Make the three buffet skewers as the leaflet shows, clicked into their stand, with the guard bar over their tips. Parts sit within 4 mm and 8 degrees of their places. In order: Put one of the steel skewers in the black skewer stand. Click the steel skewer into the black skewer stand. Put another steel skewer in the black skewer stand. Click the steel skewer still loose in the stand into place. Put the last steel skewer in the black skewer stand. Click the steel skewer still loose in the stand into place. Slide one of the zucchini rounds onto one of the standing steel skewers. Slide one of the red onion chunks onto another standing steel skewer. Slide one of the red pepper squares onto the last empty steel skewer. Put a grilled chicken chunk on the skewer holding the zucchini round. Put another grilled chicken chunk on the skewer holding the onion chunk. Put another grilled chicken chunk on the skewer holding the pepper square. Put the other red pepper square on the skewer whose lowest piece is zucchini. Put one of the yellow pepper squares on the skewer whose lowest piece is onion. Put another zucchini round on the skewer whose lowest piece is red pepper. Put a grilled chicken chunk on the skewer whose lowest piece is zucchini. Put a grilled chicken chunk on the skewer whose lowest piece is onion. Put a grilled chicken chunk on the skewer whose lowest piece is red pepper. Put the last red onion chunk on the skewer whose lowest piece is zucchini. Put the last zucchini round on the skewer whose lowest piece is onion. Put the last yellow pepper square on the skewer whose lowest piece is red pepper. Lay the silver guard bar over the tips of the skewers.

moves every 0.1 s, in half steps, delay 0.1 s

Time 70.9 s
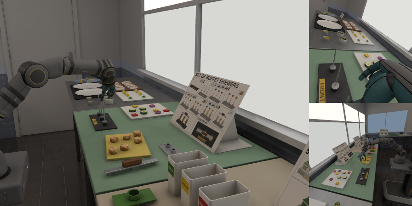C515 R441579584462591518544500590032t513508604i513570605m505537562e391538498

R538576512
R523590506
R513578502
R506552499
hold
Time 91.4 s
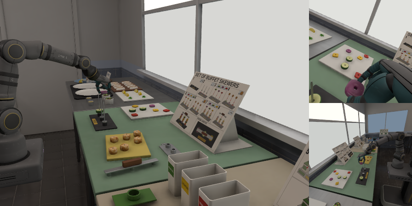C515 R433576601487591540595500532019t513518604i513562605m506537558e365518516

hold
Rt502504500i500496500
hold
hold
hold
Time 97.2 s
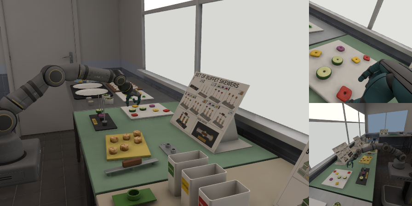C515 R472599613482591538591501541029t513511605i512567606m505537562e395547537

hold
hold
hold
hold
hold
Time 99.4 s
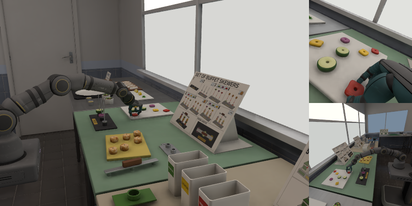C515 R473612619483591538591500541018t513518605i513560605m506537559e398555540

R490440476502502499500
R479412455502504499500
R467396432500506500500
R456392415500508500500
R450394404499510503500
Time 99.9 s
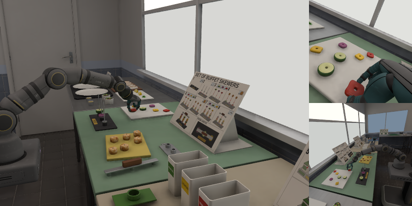C515 R471602614484591539592499540017t513518605i513560605m506537558e394545537

R446398397501510502500
R445402395499510503500
R447410399498508501500
R456426415498506501500
R466444434
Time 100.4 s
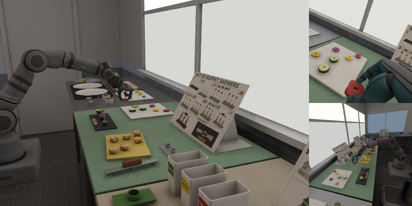C515 R461583596486590540594499534017t513518605i513560605m506537558e380526524

R481466458
hold
hold
hold
Rt502505499i500495499
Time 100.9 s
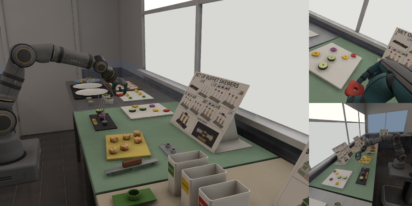C515 R457576588486591540595500533017t513518605i513560605m506537558e373521518

hold
B499500500
B490500500
B475500500
B460500500
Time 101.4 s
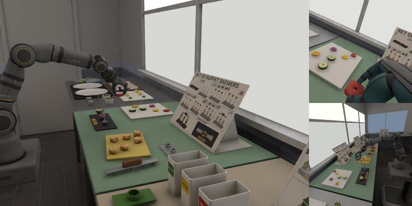C515 R456577588486591540594500533017t515518604i513560605m506537558e372521518

Rt499505499 B454499500
B457499500
B469499500
R504502500
hold
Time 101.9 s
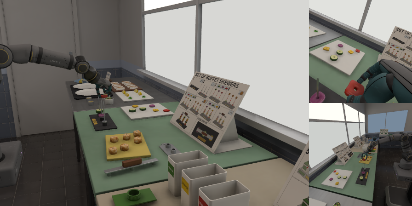C515 R437576581487591540595500533017t514518604i512560605m506537558e354521511

hold
hold
hold
hold
hold
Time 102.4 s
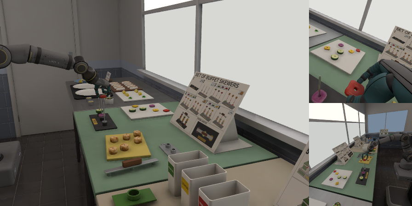C515 R437576581486591540594500533017t514518604i512560605m506537558e354521511

R502504499
R500510500
R500518500
R501522502
R500520500
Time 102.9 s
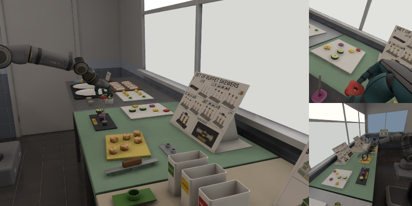C515 R437578581486591540595500533017t514518604i512560605m506537558e354522511

R500516500
R502514499
R502518499
R502528499
R501542497
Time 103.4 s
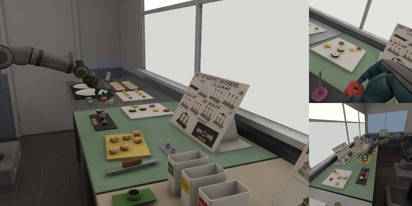C515 R437582581486591540594500533017t514518604i512560605m506537558e355522511

R501566497
R499590498
R500608500
R502612499
R501596497
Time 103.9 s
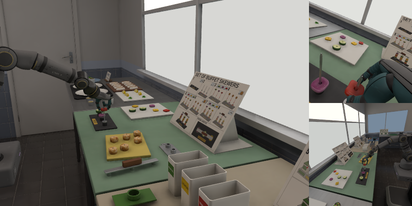C515 R437596581486591540594500533017t514518604i512560605m506537558e358524512

R501570497t500504500i501496500
R499542498t500501500i500499500
R499522498t500499500i500501500
Rt500499500i500501500
Rt500498500i500502500
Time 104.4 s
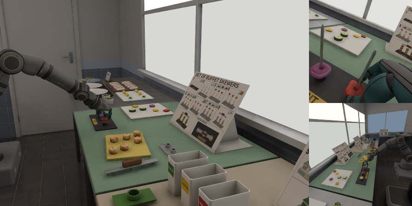C515 R437607581486591540594500533019t513517605i513562606m506537558e363527513

Rt500497500i500502500
R502500499t500494500i500506500m500500501
Rm500500503
Rm500500504
hold
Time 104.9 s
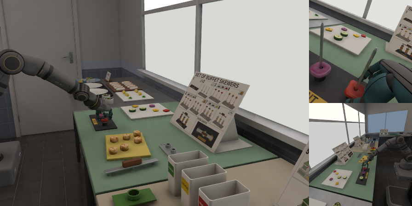C515 R437607581486591540595500533027t513512605i513567606m506537559e364527512

R500496500t499501500i500499500
R499484498m500500501
R503470496
R510454481500506500500
R521446462500512500500
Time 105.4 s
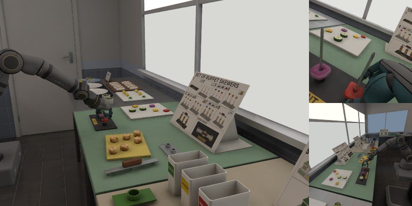C515 R437605581486591540595500533027t512512605i513567606m506537562e363526512

R539450432500520500500
R554462404500528500500
R566478384500534500500
R571490373500538500500
R575500371500540500500
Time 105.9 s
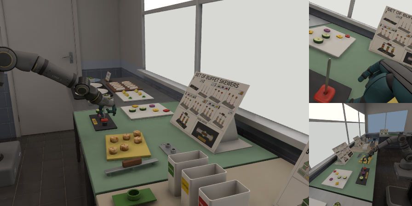C515 R445598567492591542598500518027t512512605i513567606m506537562e359524510

R574506369500540500500
R575512371500540500500
R575516371500538500500
R571522373500538500500
R567526382500536500500
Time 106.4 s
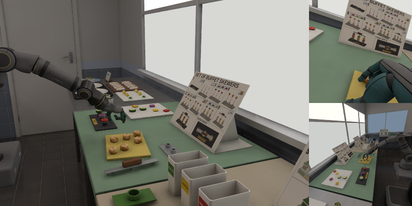C515 R459599543503590543600500493027t512512605i513567606m506537562e362524506

R554528404500528500500
R538528430
R523520458
R512512480499504498500
hold
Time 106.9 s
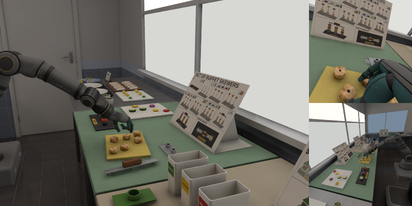C515 R468604528509590542598500479027t512512605i513567606m506537562e368527504

hold
hold
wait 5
R500510504
R501522511499502503500
R501532515
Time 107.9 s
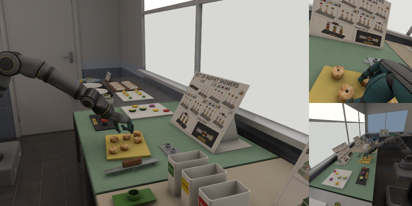C515 R468604528510590541598500478027t512512605i513567606m506537562e368528504

R504536516
R503532514
R502526512t500503500i500497500
R502516508t500508500i500491500
R503510505t500503500i500497500
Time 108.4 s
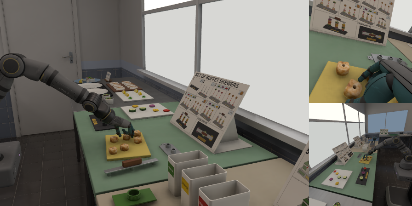C515 R468610530509591541597501478026t512513605i513566606m506537562e371530506

Rt500505499i500495499m500500498
Rt500503500i500495500m500500501
R500500500t500504500i500495500m500500501
Rt500504500i500499500
Rt500503499i500496499m500500499
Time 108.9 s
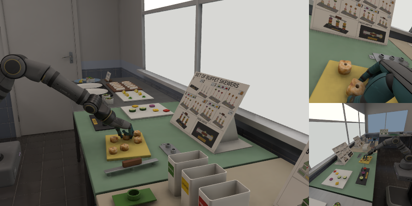C515 R469612531509591541597501477015t513519605i513559606m506537562e371531506

Rm500500498
R500496500t501504499i501493499m500500497
R500484500i501494499m500500497
R498466505i501495499
R492440529500494500500t500505499m500500498
R485422558500490500500
R476414592500482500500
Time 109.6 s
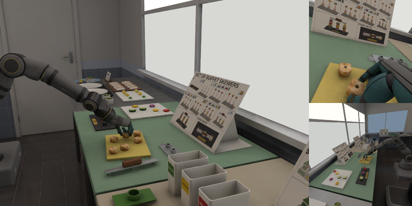C515 R468608532509591541597501478015t513519604i513557605m506537558e370529507

R469420613500478500500
R464430629500476500500
R460438636500476500500
R456444640500476500500
R451446640500474500500
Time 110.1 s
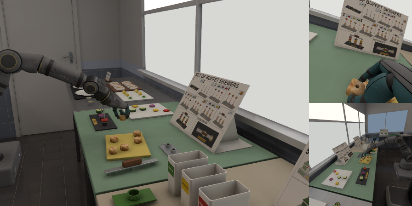C515 R463594552504591542600500491015t513519604i513557605m506537558e363527513

R445448637500474500500
R440448635503474501500
R432448630503474501500
R427448628503474501500
R420448623500474500500
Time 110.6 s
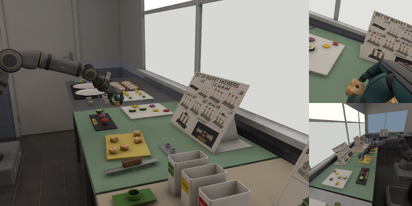C515 R453584578497591542600501507015t513519604i513557605m506537558e360527519

R414448621500476500500
R411452619500476500500
R407460616500476500500
R411478610500476500500e478510536
R418498599500478500500e480514535
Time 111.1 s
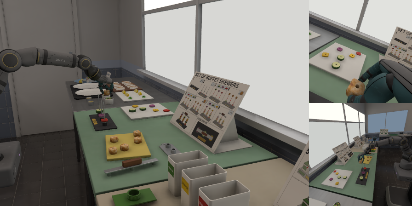C515 R437575601490591541597500522015t513519604i513557605m506537558e355528525

R440518574
R460530548503490501500
R479528524
hold
hold
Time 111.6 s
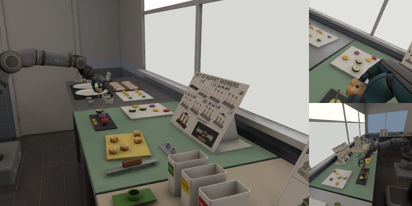C515 R426577615486591540595500532015t513519604i513557605m506537558e353530530

R499502498500500500500
hold
hold
R498498510
R494500523
R491502534
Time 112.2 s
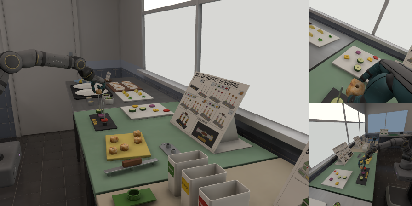C515 R425579615486591540595500532015t513519604i513557605m506537558e353530530

R489502535
R493504526
R495506516
R497510508
R499516503
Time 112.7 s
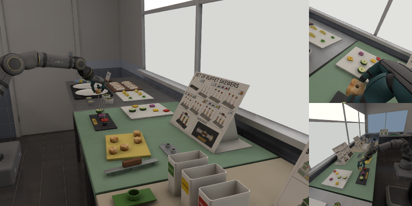C515 R423579621486591540595500532015t513519604i513557605m506537558e353533534

R500528500
R502540499
R501560497
R501574497
R501588497
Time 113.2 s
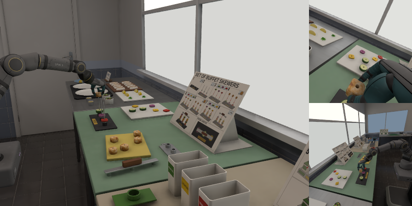C515 R423585622486591540595500532015t513519604i513557605m506537558e353534534

R501590497
R503578496
R501560497t500503500i500497500
R501538497t500501500i500499500
R501520497t500499500i500501500
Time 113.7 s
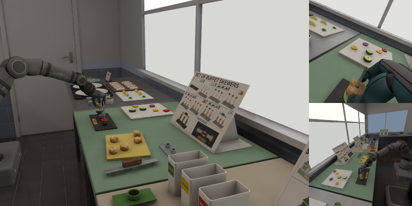C515 R423600621486591540595500532015t513519604i513557606m506537558e355536536

Rt500499500
Rt500498500i500502500
Rt500497500i500502500
Rt500494500i500507500m500500501
Rt500495500m500500503
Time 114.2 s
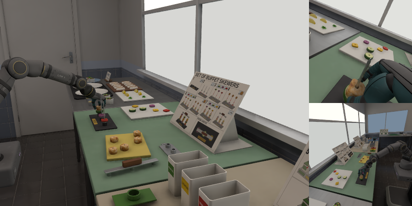C515 R423603621486591540595500532018t513517604i513560606m506537558e355537537

Rt500497500
Rm500500503
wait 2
R503498496
hold
Rm500500501
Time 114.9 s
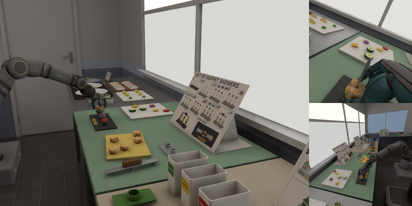C515 R423603621486591540595500532026t512512604i513566606m506537562e355537537

hold
hold
R502482499
R501462497
R505424493
R512394480
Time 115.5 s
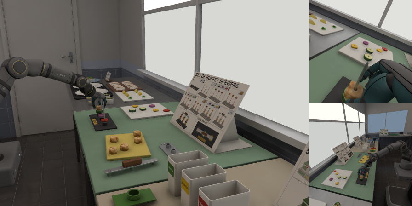C515 R423600621486591540595500532026t512512604i513566606m506537562e355536536

R528378458
R545380434
R563402409
R576430391
R585458377
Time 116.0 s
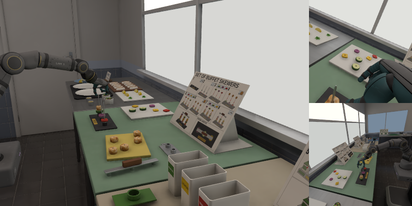C515 R430580612486591540595500532026t512512604i513566606m506537562e355531530

R589482372
R592502369500502500500
R592516369
R590526370
R589532368
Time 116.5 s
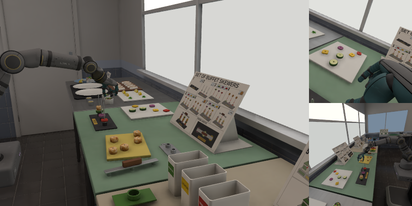C515 R446578588486591540595500532026t512512604i513566606m506537562e361528520

R590538370
R588542371
R588546371
R587548373e557536466
R586552374
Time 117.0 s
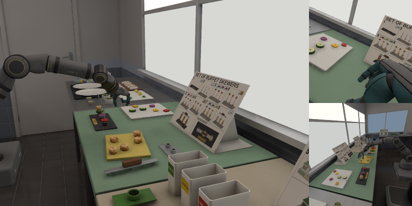C515 R463585565486591540595500532026t512512604i513566606m506537562e370531512

R585556377499502498500
R582566381
R574572391
R558570416
R538562442
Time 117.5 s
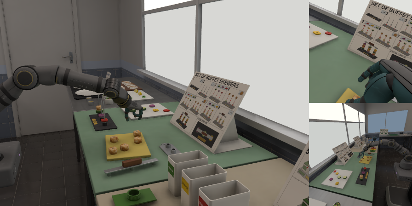C515 R478597543487591540595500531026t512512604i513566606m506537563e382541505

R520542469
hold
hold
hold
hold
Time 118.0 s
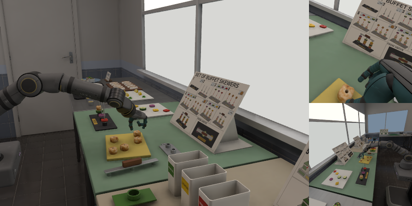C515 R481604537487591540595500531026t512512604i513566606m506537563e387547502

hold
hold
hold
R498500501
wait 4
R499510503
R497522508
R496532513501500502500
R495538516
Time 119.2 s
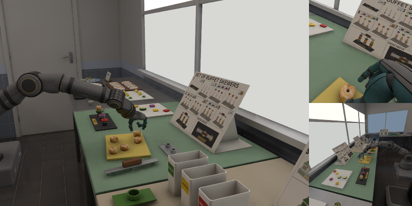C515 R481606538487591540595500531026t512512604i513566606m506537562e387547502

R494534514
R495526512t500503500i500496500
R497516508t500505500i500494500
R498510505t500505500i500494500
Rt500505500i500493500
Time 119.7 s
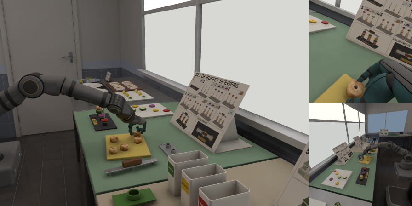C515 R480611540487591540595500531021t512515604i513562606m506537562e387548502

Rt500504500
Rt500504500
Rt500502500i500496499
Rt501503499i501494498m500500498
Rt501505499i501492498m500500497
R500498500t500506499i500494499
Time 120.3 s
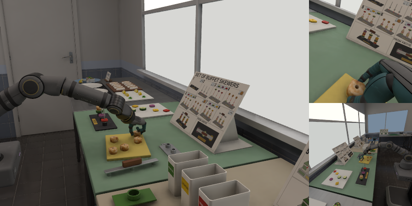C515 R480611541487591540595500531016t513518605i513557605m506537562e387548503

R500484500t500506499m500500497
R496466505
R478440523
R458420545
R439410568
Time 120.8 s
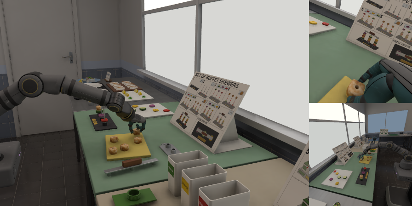C515 R479608542487591540595500531016t513518604i512557606m506537558e386546503

R424410584
R417416595
R410422601500498500500
R407426603
R405430604
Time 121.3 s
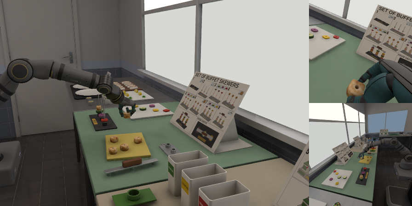C515 R466592557487591540595500531016t513518604i512557606m506537558e374533508

R404432606
R404436606
R403442609500498500500
R403448609
R406462605
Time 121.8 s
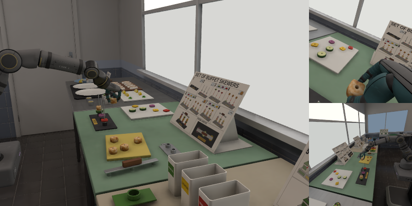C515 R449580576487591540595500531016t513518604i512557606m506537558e361526513

R411480598501498502500
R433500575
R454518551
R477520525
hold
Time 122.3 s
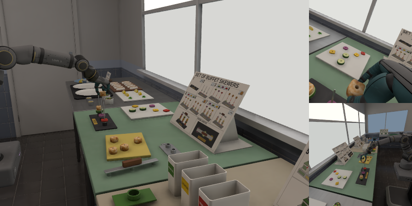C515 R434576594486591540595500532016t513518604i512557606m506537558e354524517

hold
hold
Rt499505499i501494499m500500499
hold
hold
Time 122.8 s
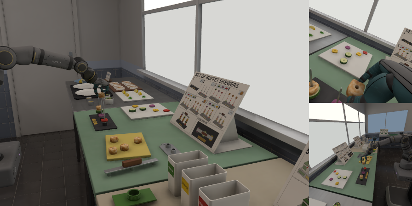C515 R432578595486590540595500532016t513518604i512557606m506537558e354524518

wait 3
R501498497
hold
hold
R497500511
R494500523
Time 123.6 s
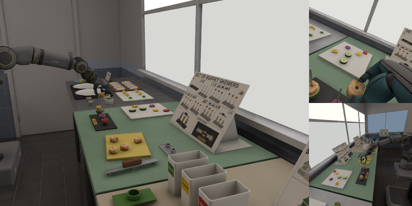C515 R432578595486590540595500532016t512518604i513556606m506537557e354524518

R489502535
R489502535
R490504528
R494506519
R497512508
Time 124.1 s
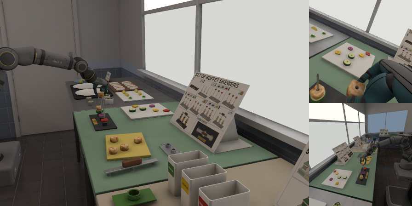C515 R431579601486591540595500532016t512518604i513556606m506537557e354525521

R499518503
R500528500
R502540499t502505500i501495499
R502560499
R501578497
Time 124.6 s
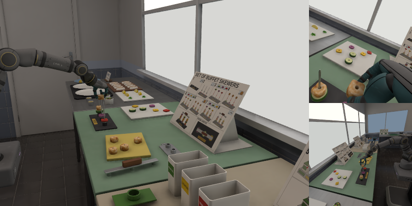C515 R430584602486591540595500532016t512518605i513556606m506537557e355526522

R501592497
R501596497
R501582497
R501564497t500504499i500496499
R501538497t500501500i500499500
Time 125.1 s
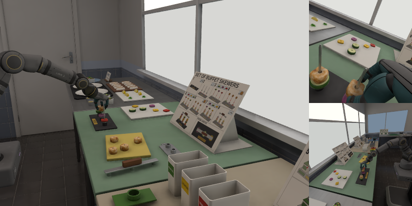C515 R431600602486591540595500532016t513518605i513556606m506537557e358528524

R502520499t500499500i500501500
R502508499t500499500i500501500
Rt500498500i500502500
Rt500497500i500502500
Rt500495500i500507500m500500501
